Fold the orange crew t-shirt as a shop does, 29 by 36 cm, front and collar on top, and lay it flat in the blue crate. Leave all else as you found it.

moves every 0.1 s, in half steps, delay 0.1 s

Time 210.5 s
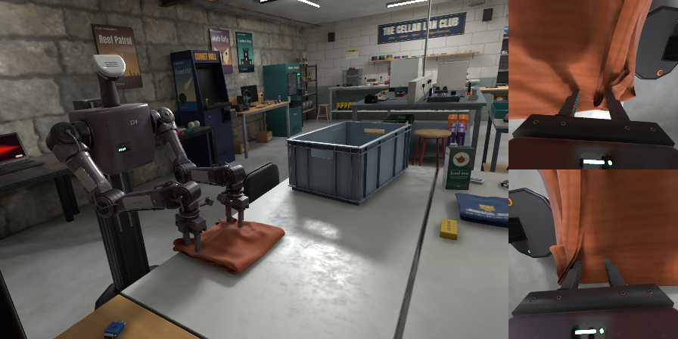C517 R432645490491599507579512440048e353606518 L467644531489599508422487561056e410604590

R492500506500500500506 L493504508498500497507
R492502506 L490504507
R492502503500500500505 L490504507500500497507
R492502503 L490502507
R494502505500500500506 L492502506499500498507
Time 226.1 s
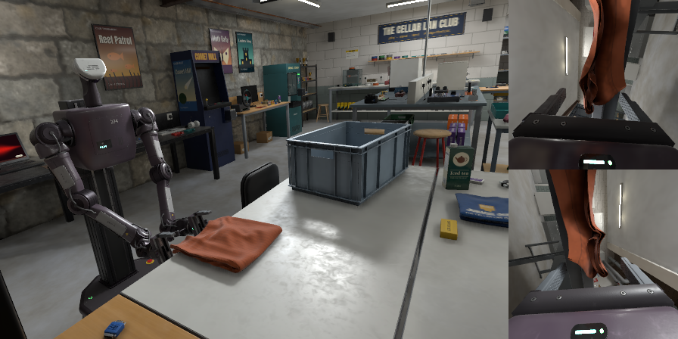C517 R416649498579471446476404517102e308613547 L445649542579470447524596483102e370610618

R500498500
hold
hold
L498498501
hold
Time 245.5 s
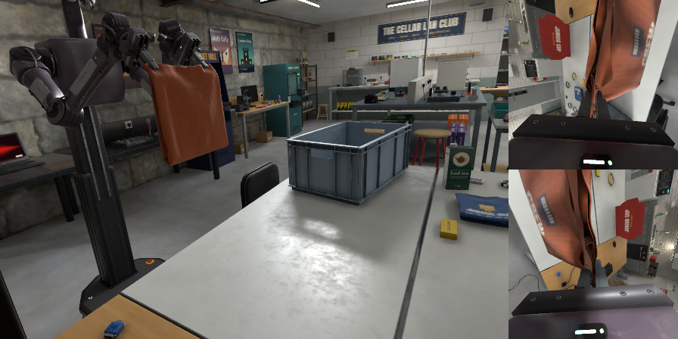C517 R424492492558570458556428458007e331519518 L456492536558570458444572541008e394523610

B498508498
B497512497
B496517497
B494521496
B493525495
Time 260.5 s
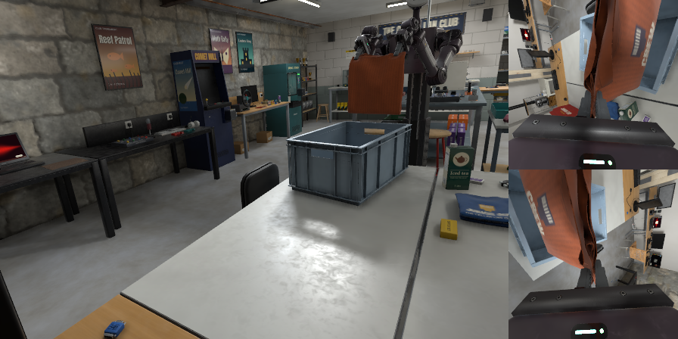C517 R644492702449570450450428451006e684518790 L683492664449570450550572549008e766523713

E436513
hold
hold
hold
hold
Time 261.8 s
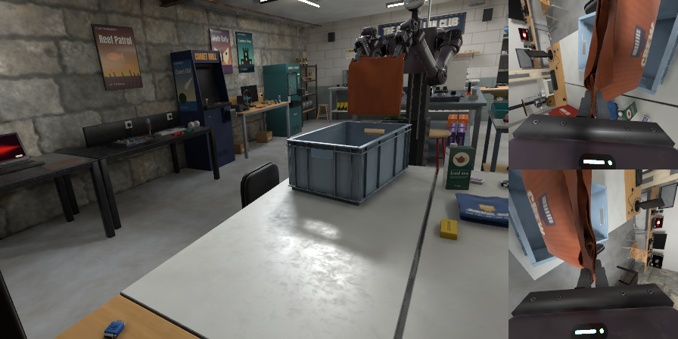C517 R644494702450571450450429450006e685519790 L682494664450571450550571550008e766523713

R496518504503500497500 L497518506503500497500
R496522504 L497522506503498497500
R497524506501500496500 L496524504503498497500
R496526507501500496500 L496528504
R497528506503500497500 L497530506503500497500
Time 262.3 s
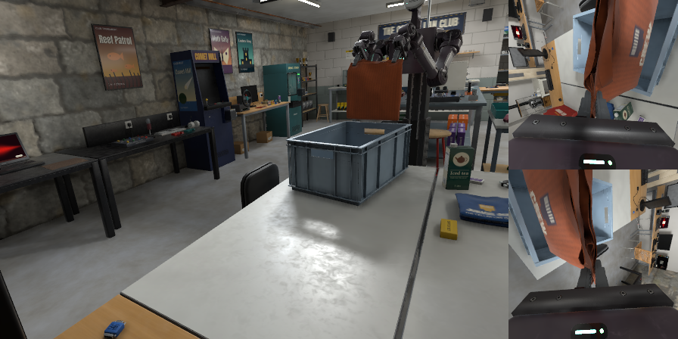C517 R642501703452573451448432448006e687522791 L681501665452573452551568552008e767525714

R497532506503498497500 L497534506
R499536504503498497500 L497536506503500497500
R501540504504500496500 L500538503504500496500
R501542504504500496500 L503540503504500496500
R501548504504500496500 L503546503504500496500
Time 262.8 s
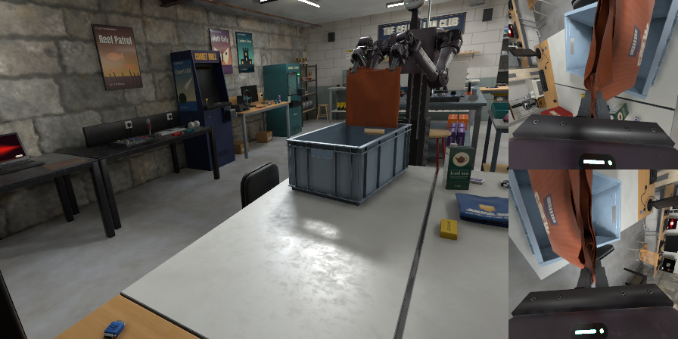C517 R641511703455576454447435445006e690526793 L680511666455576454553565555008e770527715

R503550503504500496500 L503552503504500496500
R503556503504500496500 L503560503504500496500
R503564503504500496500 L504564504504500496500
R504570504506502494500 L504568504504500496500
R504572504506502494500 L503572503506500494500
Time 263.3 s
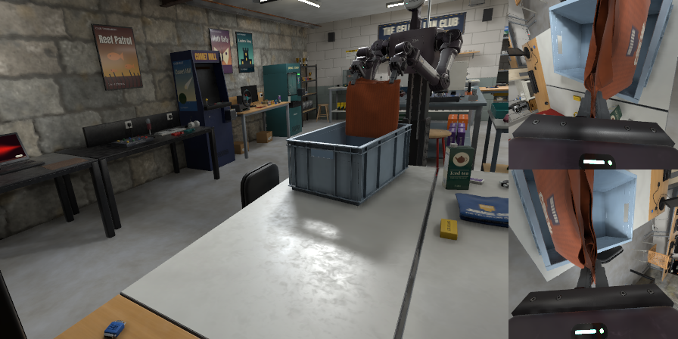C517 R641528704458580457444440442006e695531796 L680528666458580457556560557008e774532718

R503574503506500494500 L503574503506500494500
R503574503506500494500 L504574504504500496500
R504574504504500496500 L504574504504500496500
R503572506504500496500 L503572503506500494500
R501568504506500494500 L503568503506500494500
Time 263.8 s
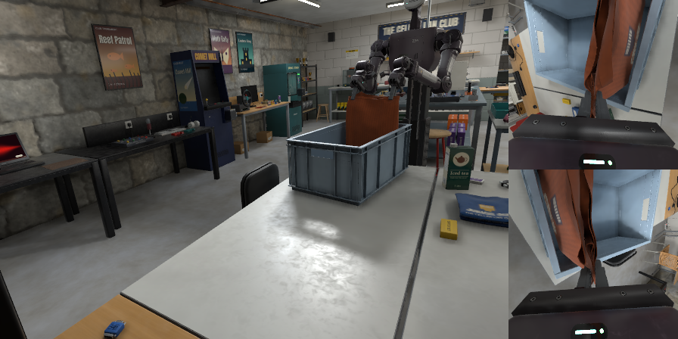C517 R642549704462584461441446440006e701535799 L681549666462584461559554560008e779536721

R503564503506500494500 L503564503504500496500
R503558503504500496500 L503558503504500496500
R504552504504500496500 L504552504504500496500e500498497
R504544504504500496500 L504544504504500496500
R503536503504500496500 L503536503504500496500
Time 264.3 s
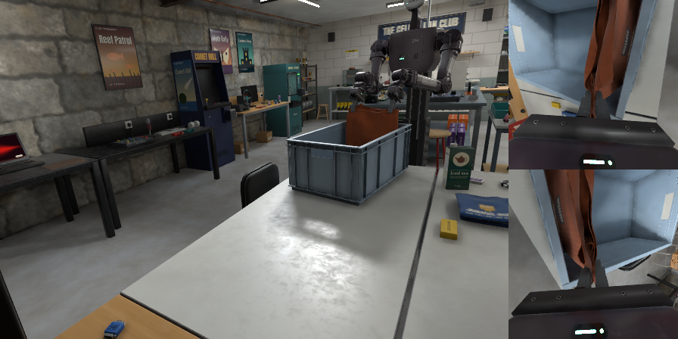C517 R642566704466587465439452437006e706537799 L681566666466587465561548563008e780537723

R500532500 L499530501503500497500
R494526497503502497500 L497526497501500499500
R491522494 L494524494503500497500
R491520492503500497500 L491522492
R491518492 L490518490501500499500
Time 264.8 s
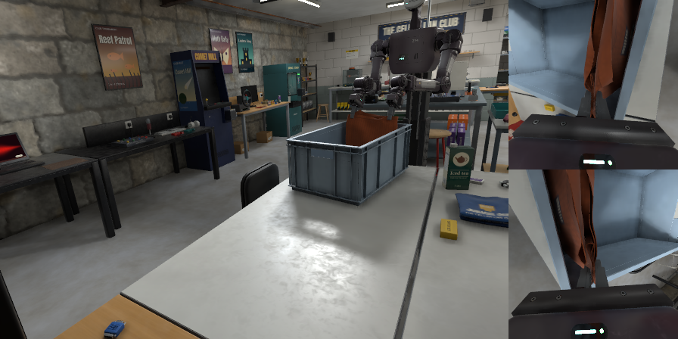C517 R641574703469589468438455436006e707536797 L680574665469589468562545564008e779536723

R491514492501500499500 L493514490501500499500
R493512493501500499500 L491510492501500499500
R493508493501500499500 L493508493501500499500
R494506494501500499500 L494506494
R496506496 L496506496
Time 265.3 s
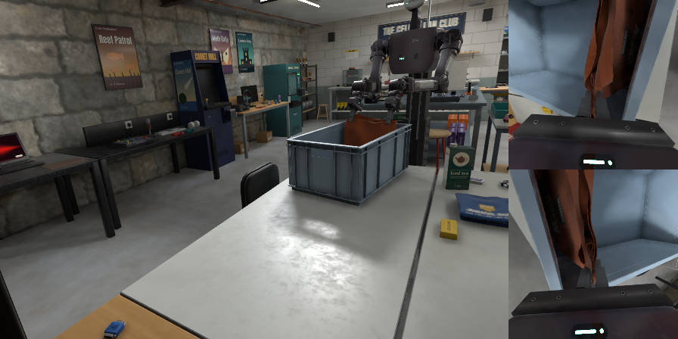C517 R638579700470590469437457435006e705533792 L677579662470590469563543565008e774534721

L499502499500500500500
hold
hold
R501498504
hold
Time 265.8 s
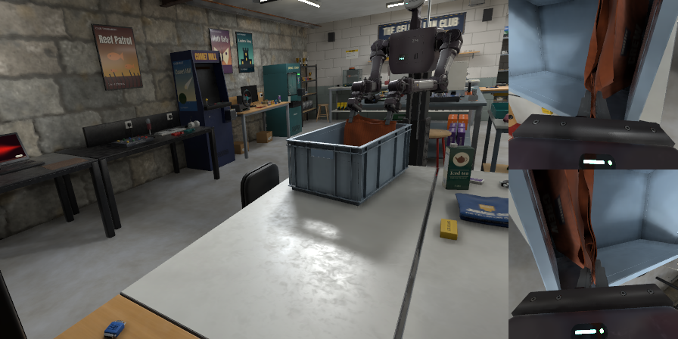C517 R637579699470590469437457435006e705532791 L676579662470590470563543565008e773533721

R499498504
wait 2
R501498504
hold
R503498503501500499500
L501498501
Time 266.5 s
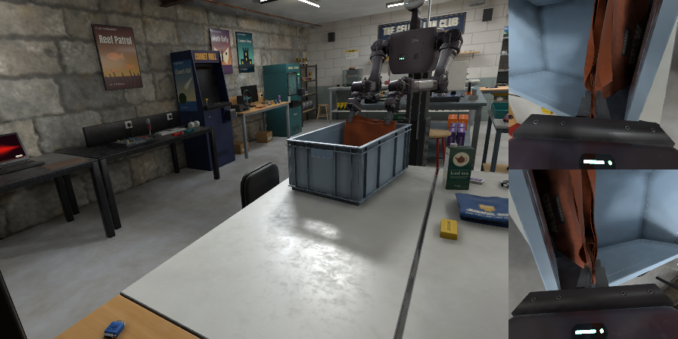C517 R637580700470590469437457435006e705532791 L676579662470590469563543565008e773533721

hold
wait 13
R501498504
L503498503
R504498507 L504498504 B502500500
R506496508 L507498507 B503499500
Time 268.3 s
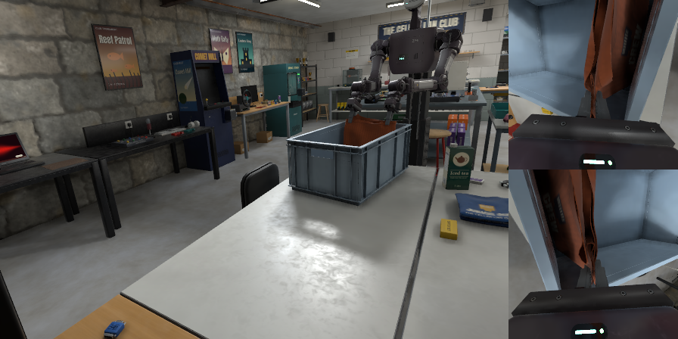C517 R637580700471591470437458435006e704532791 L676579662470590470563543565008e773533721

R507498507 L507498507 B504499501
R507500510e496504507 L509498508 B505500501
R509498511 L510496510 B506500501
R511498511 L511498511 B507499500
R514496514 L513498513 B508499501
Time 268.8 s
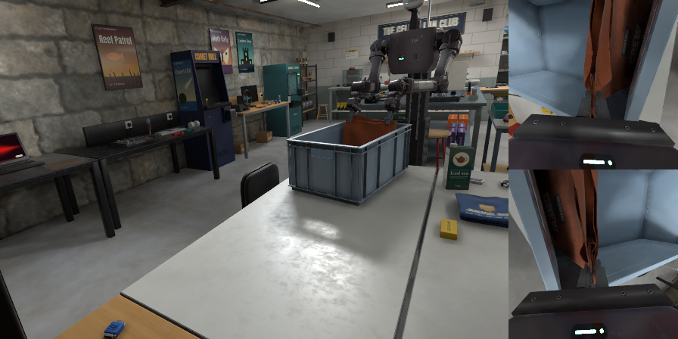C517 R637580700471591470437458435006e703534792 L676579662470590469563543565008e774535721

R514498517500502500500 L513498516 B508499501
R514498517 L513498516500502500500 B509499501
R516498518 L517498517 B511499501
R517498520 L517496517 B512499501
R517500520 L516500518 B512499502
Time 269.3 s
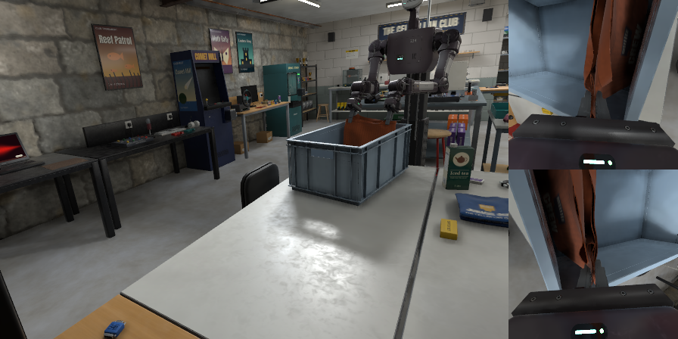C517 R637579700470590470437457435006e702537793 L676579662470590470563543565008e774537720

R518498521 L517498520 B512499502
R521498521 L521498521 B513498502
R524498524500502500500 L523498523 B514498501
R523498526 L521500524501502499500 B515498501
R520500526 L520498523 B515499502
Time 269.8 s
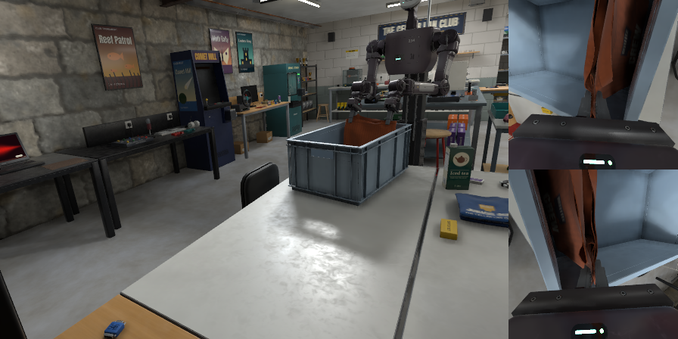C517 R637579700470590469437457435006e699541794 L676579662470590469563543565008e774540718

R521500524 L520498523 B515499502
R524498524 L524500524 B516498502
R525498526501502499500 L525498526 B517498502
R525498529 L524498527499502499500 B517498502
R522498529 L522500526 B516499502
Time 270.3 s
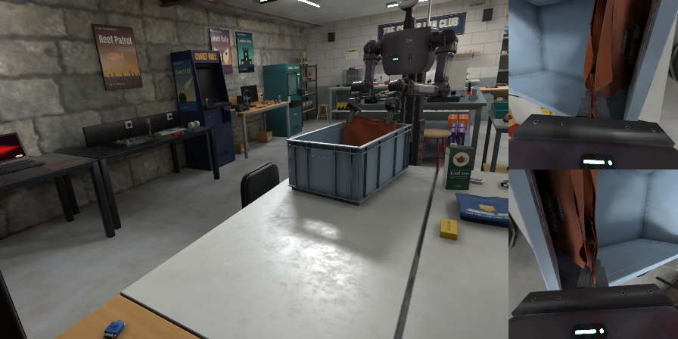C517 R637579700471591470437458435006e695544795 L676579662470591470563542565008e774543716

R524500527 L524498524 B516498502
R528498526 L525498526 B517498502
R526498527500502500500 L525498526 B517498502
R522500526 L521498524500502500500 B517499502
R522498526 L522500523 B516498502
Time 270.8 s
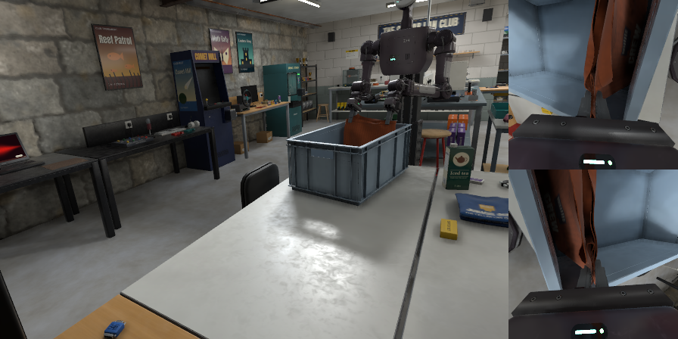C517 R637579700471591470437458435006e689546797 L676579662471591469563542565008e775545713

R525498526 L524500525 B516498502
R525498526 L523498525 B516498502
R522498526500502500500 L523498525 B516499501
R523500525 L522498523 B515499501
R522500523 L519500523 B515499502
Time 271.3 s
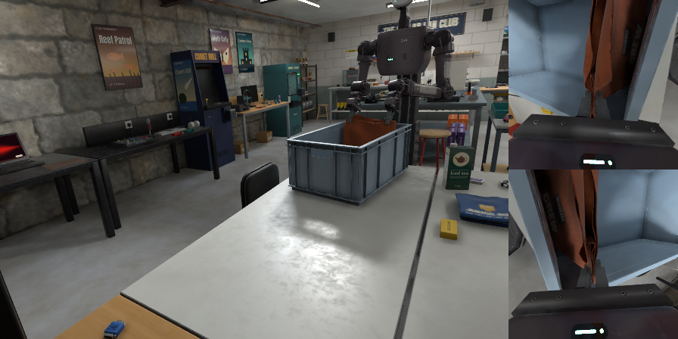C517 R637579700470591470437458435006e683547799 L676579662471591469563542565008e776546710

R522498523 L519498520500502500500 B514498502
R519498523 L521498522 B513498502
R519498520 L519498520 B513499502
R519498520501502499500 L518500519 B512499501
R518498516 L516498518 B511499501
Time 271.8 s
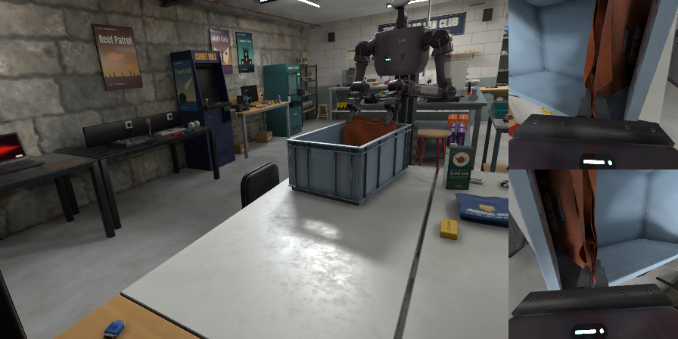C517 R637579701471591469437458435006e676547801 L676579662471591470563542565008e777546707

R515500516 L515500516 B511499501
R516498518 L515498516 B510499501
R515500516 L514498515 B509499501
R511498515 L512498513 B508499501
R511498512500502500500 L511498512500502500500 B507499501
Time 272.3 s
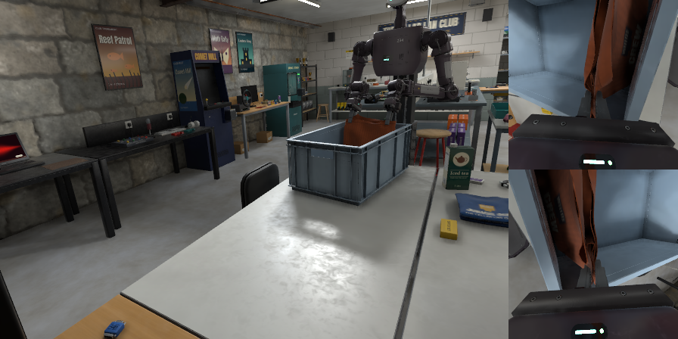C517 R637580700471591470437458435006e670546802 L676579662471591470563542565008e778546703

R510498510 L510500510 B506499501
R508498509 L508498509 B505499501
R508498509 L507498507 B504500500
B503500500
R504498504 L504500504
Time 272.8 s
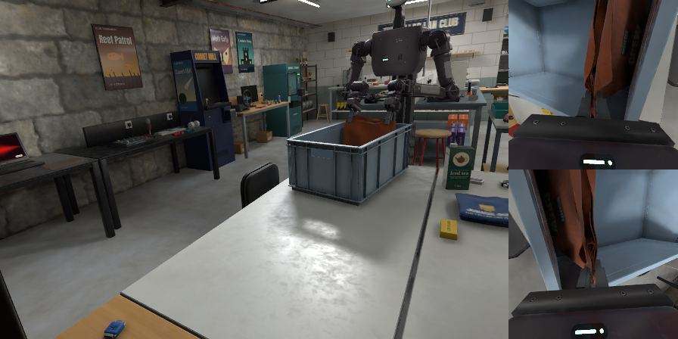C517 R637579700471591470437458435006e666545802 L676579662470591470564542565008e778545702

hold
L503498503
R503498503
hold
hold
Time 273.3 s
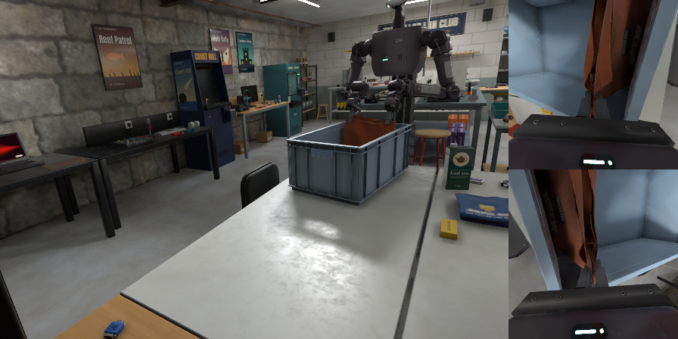C517 R637579701471591470437458435006e666545802 L676579662470591470564542565008e778545701

hold
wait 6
R497502497 L497502497
R493506490501500499500 L492506491
R489510485 L488510487501500499500
R485512481 L487512482
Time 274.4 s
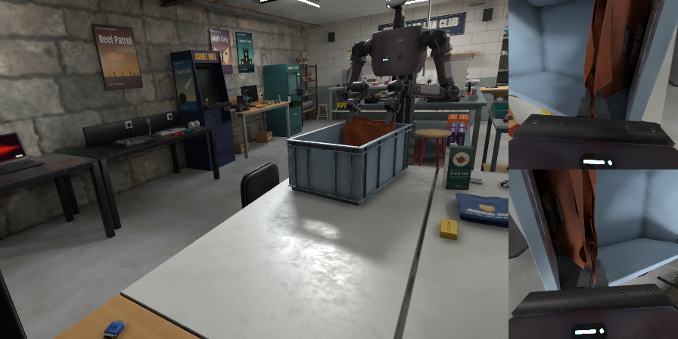C517 R636580699471591471436459435006e667546800 L675580661471591470564542565008e777546702

R484516480501500499500 L484516480501500499500
R481516477 L480516478501500499500
R480518475501500499500 L478518476501498499500
R477522475503500497500 L477522475501500499500
R474524472 L476524474501500499500
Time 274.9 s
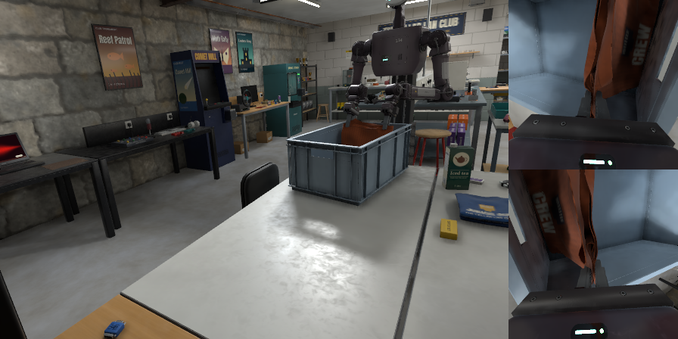C517 R631585693472592472436460434006e671547792 L669585655472592471564540566008e769547702

R473524471501500499500 L474524472501500499500
R471526472 L473526471503500497500
R470528470500500497500 L470528470
R470530470502500496500 L470528470501500499500
R471528472 L471528472501500499500
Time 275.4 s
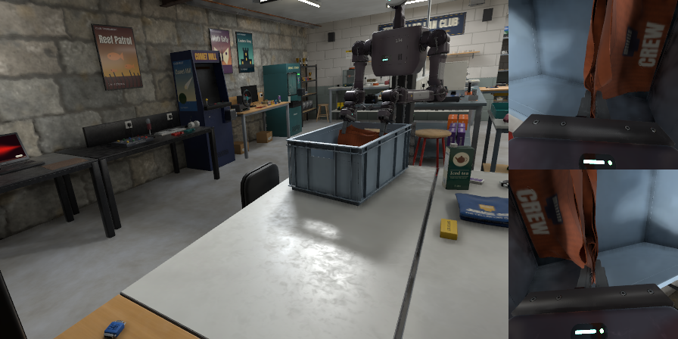C517 R623593684474593473435462434006e674547780 L662593647474593473565537567008e758546700

R473528473501500499500 L474528472501500499500
R474528475501500499500 L474528475501500499500
R477528478501500499500 L475528476501500499500
R480528478501500499500 L478528479501500499500
R481526479501500499500 L481526479
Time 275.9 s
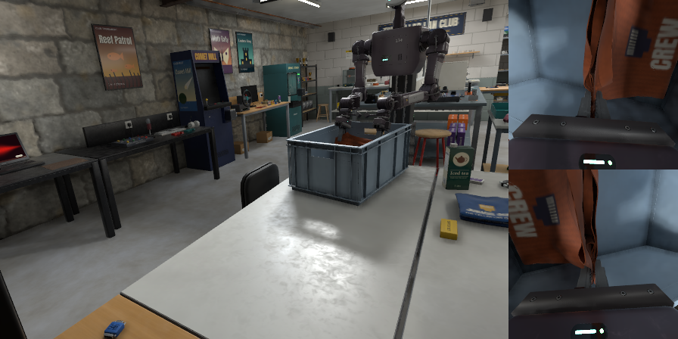C517 R615602676476594475435465433006e673544768 L654602639476594475565535567008e747543696

R484522482501500499500 L482524481501500499500
R485520487501500499500 L486522485
R486518488 L488518487
R489516491501500499500 L491514490500500500500
R493512493 L493510493
